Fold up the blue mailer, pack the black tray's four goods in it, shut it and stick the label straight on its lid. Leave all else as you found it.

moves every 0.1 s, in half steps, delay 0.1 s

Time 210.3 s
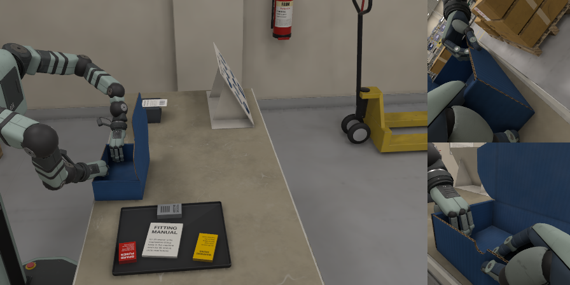C530 R394723598486568572594486531000t517537603i517547604m506545605r490539601e384644515 L402734634502599488496512599006t513474604i517456604m503456604r489455602e359664709

Ri500477487m499489493r500498499
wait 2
Rt497517492i500488495m499494497r500499500
Rt499500500i501500500m499500500r500501500
Rt500499500i500501500m500501500
Rr500501500
Rt499500500i500500499m501501500r500501500
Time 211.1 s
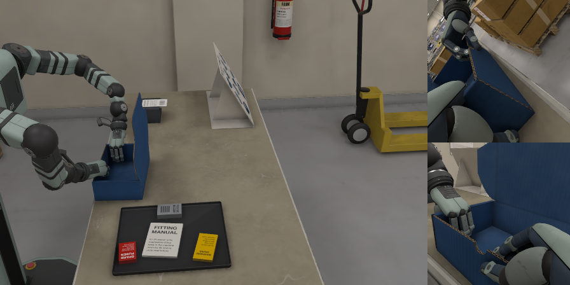C530 R394723598487568572594485531000t518536604i517549605m504545605r489540601e384644515 L402734634502599488495512599006t513474604i517456604m503456604r489455602e359664709

Rt499500500i500501500m501501500r500502500
Rt499495500i500505500m501505500r500506500
Rt497488500i501511501m500509500r500509500
Rt496484500i501513500m500510500r500513501
Ri501510500m500510500r500515501
Ri500504500m498506500
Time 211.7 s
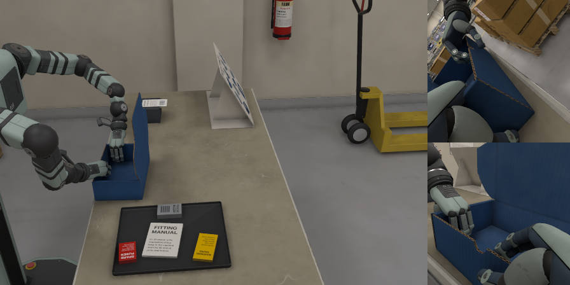C530 R394723598486568572594486531019t515525604i517559605m505554605r489550601e384644515 L402734634502599488495512599006t513474604i517456604m503456604r489455602e359664709

Rt499497501i500500501
Rt499499501i500498501
Rm500501500
R500486500497498503500
R496458499496498505500
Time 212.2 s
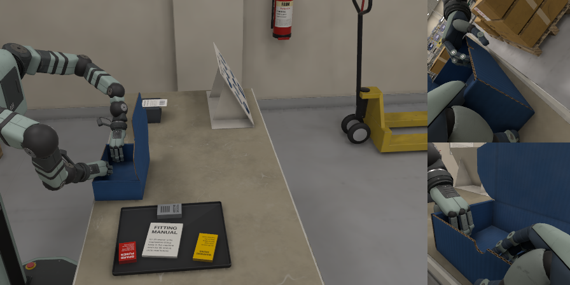C530 R394723598487568572594486531031t513518605i517561606m503560605r489561602e384644515 L402734634502599488495512599006t513474604i517456604m503456604r489455602e359664709

R500444490494490498500
R509446479489474485500
R517460470483460476500
R521478465480452471500
R521492465480450471500
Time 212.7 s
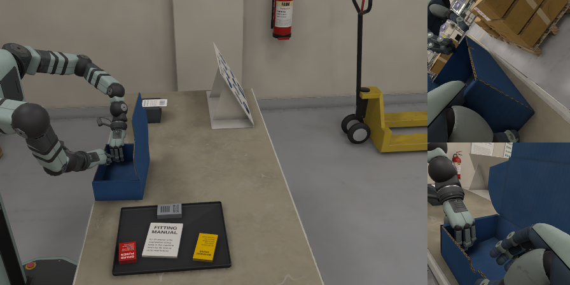C530 R395710594481576562585481549031t513518605i517561606m504561605r489561602e382626513 L402734634502599488495512599006t513474604i517456604m503456604r489455602e359664709

R521498465480450471500
R519498464480450471500
R519498464479450469500
R519498464479450469500
R519498464480450471500
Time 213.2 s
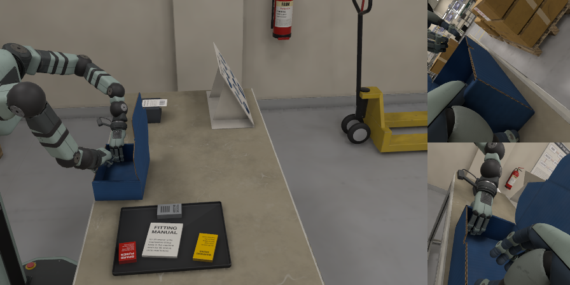C530 R400709583482591536545475586031t513518605i517561606m504561605r489561602e381613517 L402734634502599488495512599006t513474604i517456604m503456604r489455602e359664709

R518498466480450471500
R516498464480450471500
R513500472485462477500
R507500488493482489500
R504500498497496497500
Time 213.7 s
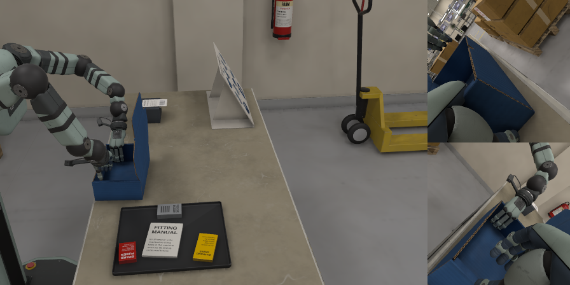C530 R404709573497599514497486599031t513518605i517561606m504561605r489561602e381606526 L402734634502599488496512599006t513474604i517456604m503456604r489455602e359664709

hold
hold
hold
hold
R505504504
hold
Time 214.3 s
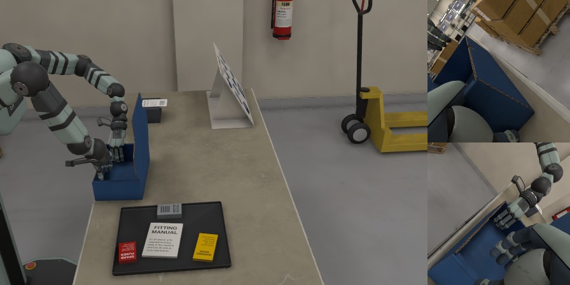C530 R404709573498599513495487599031t513518605i517561606m504561605r489561602e381605527 L402734634502599488495512599006t513474604i517456604m503456604r489455602e359664709

hold
R503502500
hold
Rt500501500i500499500 Lt500494499m500499500
R500518500m500499501r500499500 L496526505t500497500i500501500m500499500
R497544500501502498500 L495518506t500501500i500499500m500500501r500499500
R496558502m500499500 L495512506m500500499
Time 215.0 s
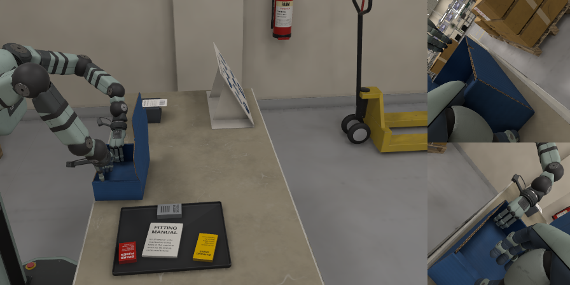C530 R404711573498599513495487599030t513518605i517560606m504561605r489561602e382607527 L402734635502599489495511599006t513474604i517456604m503455604r489455602e359664709

R494560501501504498500 L495510503t500501500i500499500m500499500r500499500
R492558501 L496504505t500501500i500499500r500499500
R490558500501502498500 L496496505t500502500i500498500m500498500r500498500
R492542501501502498500 L495492503t500506500i500493500m500493500r500493500
L496490502i500490500m500490500r500492500
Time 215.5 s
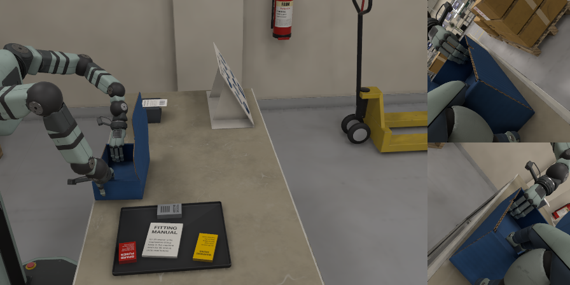C530 R403727573499599514497486599029t513519605i517560606m504560605r489560602e387620527 L402733635501599489495511599010t513476604i518454604m503453604r489453602e359663710

R497500500 L497490500t500503500i500491501m500491501r500491500
Lt500500501i500494501r500494500
Lt500498501
Lt500498500m500499500
hold
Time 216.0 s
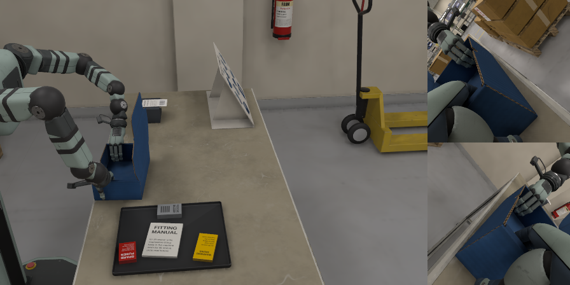C530 R403729573499599514498486599029t513519605i517560606m504560605r489560602e387622527 L401731635501599489495511599025t513481605i518443605m503443605r489443602e358662711

hold
R496500499
R494498498 L494500501
hold
L497500500
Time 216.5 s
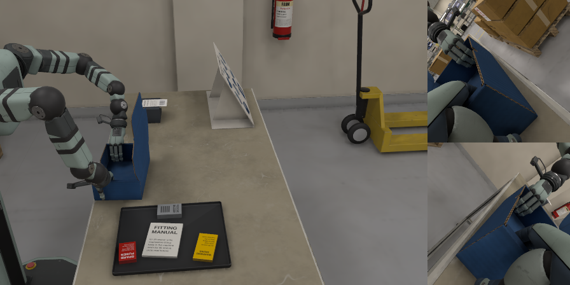C530 R403729573499599514498486599029t513519605i517560606m504560605r489560602e387622527 L401732635501599489495511599024t513479604i518443605m503443605r489442602e358662711

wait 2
Rt500503500i500496500m500498500r500498500 Lt500498500i500502500m500502500r500502500
Rt500506500i500493500m500495500r500495500 Lt500495500i500505500m500505500r500505500
Ri500493500 Li500505500
Rt499505500i500493500m500495500r500495500 Lt500496500i500505500m500505500r500505500
Rt499505500i500493500m500495500r500495500 Lt500496500i500505500m500505500r500505500
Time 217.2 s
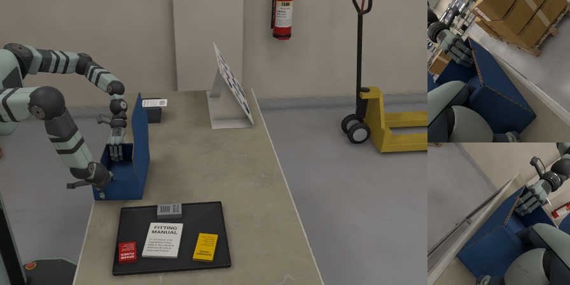C530 R403729573499599514498486599019t513523605i517554606m504556605r489556602e387622527 L401732635501599489495511599016t513475604i518447605m503446605r489446602e358662711

Rt500505500m500495500r500495500 Lt500496500i500506500m500505500r500505500
Rt500505500i500499499m500495500r500495500 Lt499496500i500506500m500505500r500505500
Rt500506500m500495500r500495500 Li500503500m500501500r501501500
Rt500501500m500497500r500495500 Lt501487495i499507497m500503498r501503499
Rt501514495i500490497m500497498r500498499 Lt503475488i499514493m500506496r501504498
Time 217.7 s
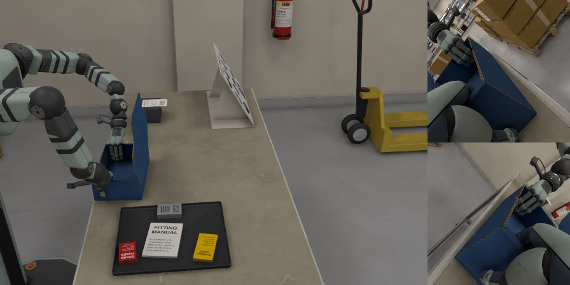C530 R403729573499599514498486599008t513529605i517550605m504549606r489549602e387622527 L401732635501599489495511599007t513472605i518453606m503452606r489452603e358662711

Rt503526487i499483494m500493496r501495498 Lt505468482i499518490m501509495r500505498
Rt505533481i499479491m500491495r501494497 L498500499
Lt504470484i499519491m501509496r501505498
Ri500479490m501490495 Lr501506498
hold
hold
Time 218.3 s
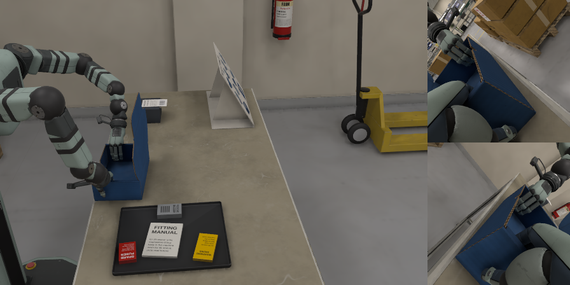C530 R403729572499599514498486599004t513532604i517547605m503548605r489548602e387622527 L401732635501599489495511599003t513469604i517453605m504453605r490452602e358662711

R497482500 L498482499
R497462500 L499462502
R500452510 L500452510
R502456517 L503454518
R500472513 L503472513
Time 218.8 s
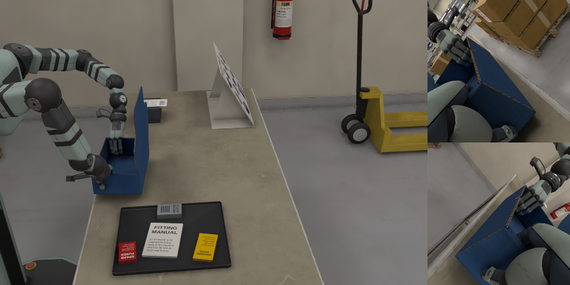C530 R403721574499599514498486599004t513532604i517547605m504548605r489548602e386616527 L402724637501599489495511599003t513469604i517454605m504453605r489452603e358659712

L501490506
hold
hold
hold
R497498497498502499500
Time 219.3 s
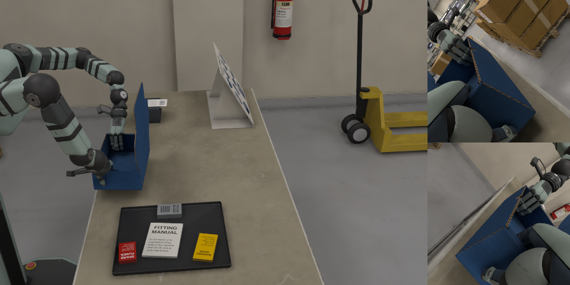C530 R403719575499599514498486599004t513532604i517547605m504548605r489548602e385613528 L402722638500599489495511599003t513469604i517454605m504453605r489452603e358657713

B502502505
B508507518
B516513534
B522519549
B526523559
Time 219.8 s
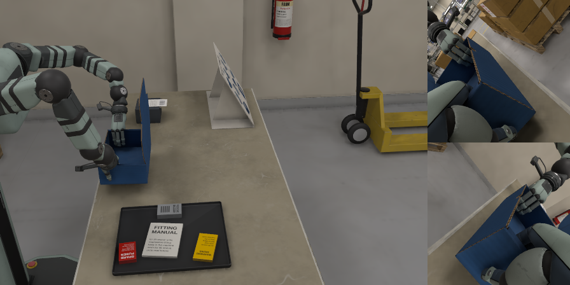C530 R409719586499599514491486599004t513532604i517547605m504548605r489548602e392613536 L403721648502599489488511599003t513469604i517454605m504453605r489452603e355657719

B528524561
B526522557
B520518547
R494496492 Lt505470484r501507497 B513511531
Rt504531483m500491496 B506504513
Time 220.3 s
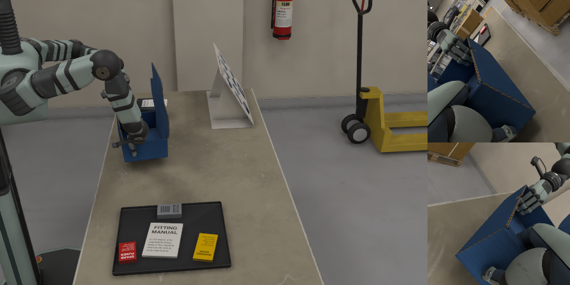C530 R423719624496599513471487595004t513532604i517547605m504548605r489548602e416612570 L404722684503599489468512594003t513469604i517454605m504453605r489452603e341657742

hold
hold
hold
hold
hold
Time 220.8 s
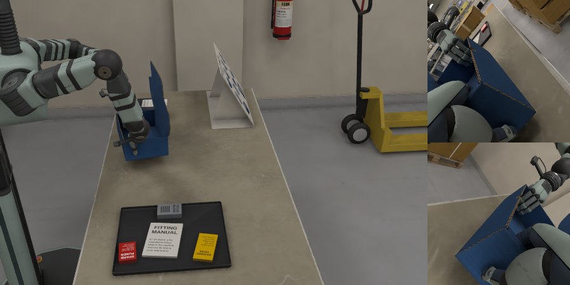C530 R423719624496599513470486594004t513532604i517547605m504548605r489548602e419612574 L404722684504599490467511594003t513469604i517454605m504453605r490452603e340657744

hold
hold
hold
hold
R484502469500512500500 L506502474500510500500
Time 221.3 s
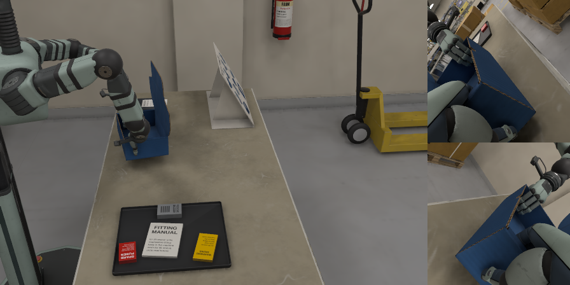C530 R423719624496599513470486594004t513532604i517547605m504548605r489548602e419613574 L404722684504599489467511594003t513469604i517454605m504453605r490452603e340657744

R468506438500522500500 L515506450500522500500
R464506424501526498500 L520506438500524500500
R467508426501526498500 L520508438500524500500
R470514436500522500500 L517514444501522498500
R475520451500518500500 L513520456501516498500
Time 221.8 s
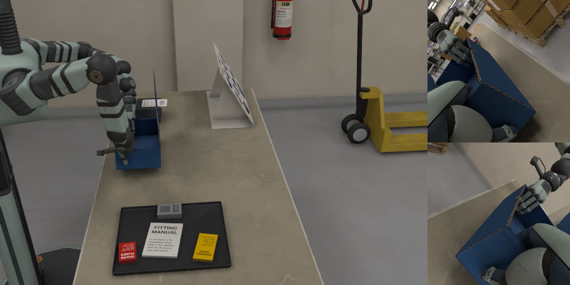C530 R416721610498599514487486598004t513532604i517547605m504548605r489548602e417612562 L408724672501599489485511598003t513469604i517454605m504453605r490452602e352658737

R485526474 L506526477500508500500e524518473
R492528494 L501528496e510520485
R496524502 L497524503
R497518500 L497518503
R497510500 L497510500
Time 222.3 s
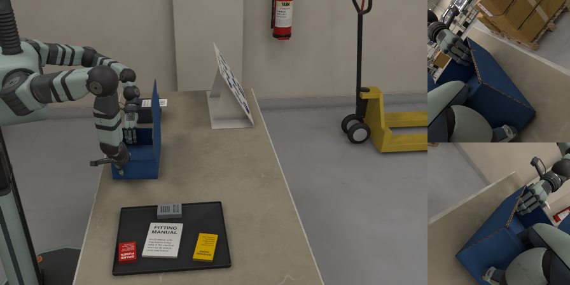C530 R413729604499599514495486599004t513532604i517547605m504548605r489548602e418619556 L410731666500599489493511599003t513469604i517454605m504453605r490452602e359662731

R498502499500502500500
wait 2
Rt502516494i500489496m500495498r500497499 L497502500500500500500t503484494i500510496m500504498r500504498
Rt500501500i500499500m500499500r500499500 Lt500501500i500501500m500501500r500501500
Rt500499500i500501500m500501500r500501500 Li500499500m500499500r500499500
hold
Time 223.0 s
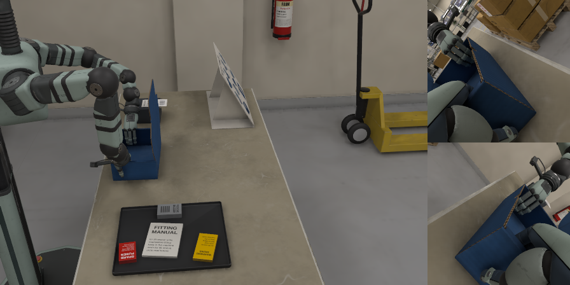C530 R413729604499599514496486599006t512530605i517548606m504549606r489549603e418620556 L410732666501599489493511599006t513471604i517453606m504452605r489452602e359662731

Rt500500499i500501499m500501499r500501500 Lt500500499i500499500m500499500r500499500
Rt500499500m500501500r500501500 Li500499500m500499500r500498500
Rt500495500i499504500m500505500r500505500 Lt500504500i499495500m500495500r500494500
Rt500492500i500508500m500509500r500509499 L497498500t500509501i500490499m500491500r500491500
Rt500490500i500513499m500511499r500510499 Lt500511501i500488500m499489500r500491500
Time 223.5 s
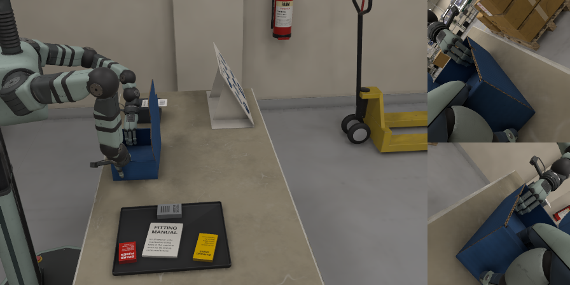C530 R413729603499599514496486599013t512527604i517552605m504553605r489553602e418620556 L410732666501599489493511599012t513474604i517449606m505448605r489447602e359663731

Rt500489500i501511500m499511500r500510500 Lt500511500i501488500m499488500r500490500
Rt500489500i501510500m499510500r500510500 Lt500508500i501492500r500491500
Rt500488500i501509500m499510500r500511500
Rt500488500i500510500m500511500r500511500 Li500498500
Rt500488500i500511500m500511500r500511500
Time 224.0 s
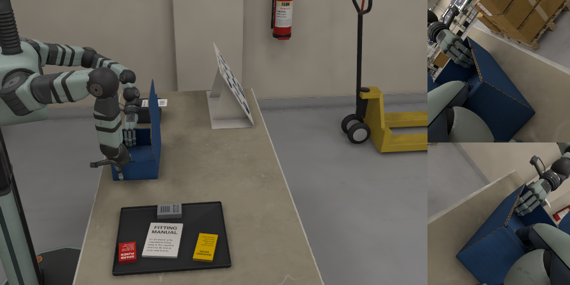C530 R413729603499599514496486599046t512510604i518569605m503570605r489570602e418620556 L410732666501599489492511599039t513486604i518435605m504435605r489434603e359662731

Rt500489500i500511500m500511500r500511500
Rt500489500i500511500m500511500r500511500
Rt500489499i500509500m500511500r500508500
Rt500489497i500510497m500511498r500510498
Rt501489496i500510496m500511496r500512496
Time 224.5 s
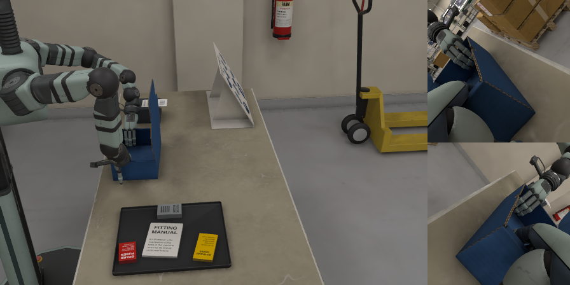C530 R413729603499599514496486599081t512493604i518586605m503587605r489586602e418620556 L410732666501599489493511599040t513487604i518434605m504435605r489434603e359662731

Rt500489495i500511494m500511494r500512495
Rt499489494i500511493m500511493r500512493
Rt500490493i500510493m500509493r500509494
Rm500505496
hold
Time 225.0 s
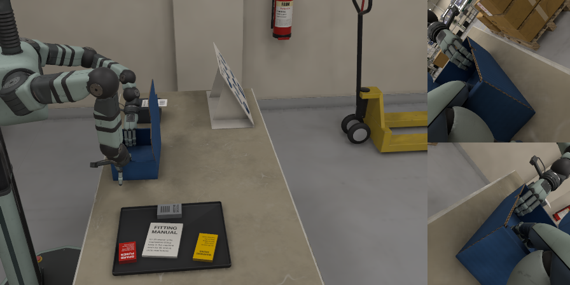C530 R413729603499599514496486599081t512476596i518602596m503603596r489603594e418620556 L410732666501599489493511599040t513487604i518434605m504435605r489434603e359662731

Rm500501500
hold
R497480500 L497482500
R497446500 L497450500
R497422500498500499500 L497428500
R496414499 L497422500e500470510
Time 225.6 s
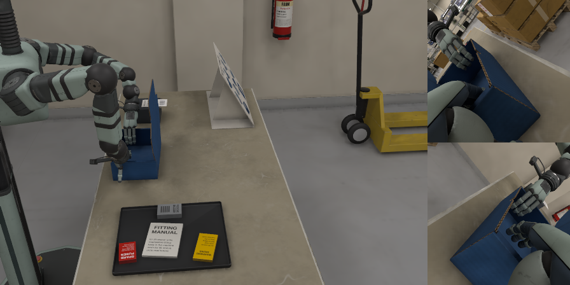C530 R413724603499599514496486599081t513474594i518604594m503605596r489605593e416615556 L410727666501599489492511599040t513487604i518434605m504435605r489434603e358660732

R499418489500506500500 L497424503e501472508
R503428468500516500500 L499424507e501470508
R507450441497528500500 L499434523500494500500e489470517
R511476414496542499500 L500452547497486500500
R512494401496550499500 L501468568496482499500
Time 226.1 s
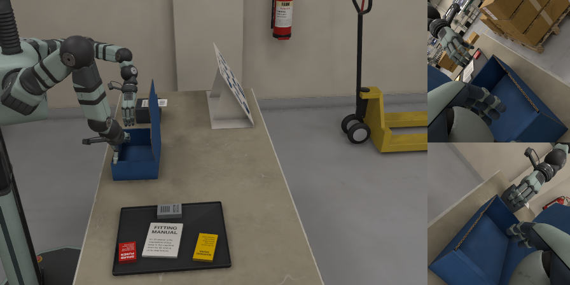C530 R414705599501599513504487599081t513474594i518604594m503605596r489605593e403595550 L410708668501599489492511599040t513487604i518434605m504435605r489434603e357651736

R511498398496550499500 L502478579496482499500
R519500399494550498500 L501488565497486500500
R527502401494552498500 L499496533
R538502404496554499500e496500492 L499498504500498500500
R548502407496554499500e507502504 L500500497
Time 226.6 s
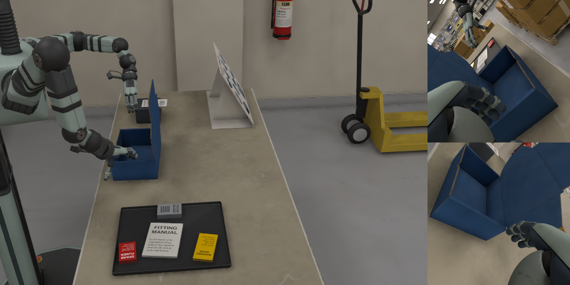C530 R419704569507600507553491584081t513474594i518604594m503605596r489605593e392593536 L410702685503599486478514596040t513487604i518434605m504435605r489434603e347648742

R556502414494552501500e503504500
R560502420494552501500
R564502426494550501500
R568502427496550502500
R570502428496550502500
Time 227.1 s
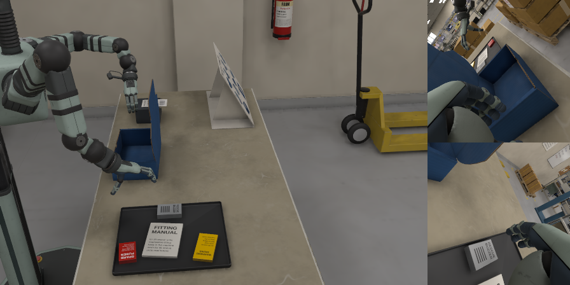C530 R435705545507600499587495549081t513474594i518604594m503605596r489605593e394594536 L411702684503599486477514596040t513487604i518434605m504435605r489434603e347648742

R571502429497550500500
R571502429497550500500
R571502426494552501500 L497498500
R554500444494540501500
R525498476498518499500
